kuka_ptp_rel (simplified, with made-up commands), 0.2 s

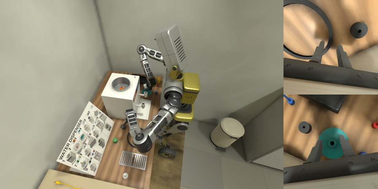R joints 101 16 -135 138 -114 86 2, 277 -185 59, 28 -44 -85, -84 -55 0, 45. L joints 96 65 -122 127 -105 67 -71, 325 256 44, 0 0 -100, 70 -71 0, 33. Torso joints 352. Base. Camera 138 751 1066, 13 -64 -76, -98 -18 -1

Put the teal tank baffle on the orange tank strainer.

R: PTP_REL {A1 -1.03, A2 0.01, A3 0.05, A4 -0.24, A5 -0.82, A6 0.65, A7 0.00}
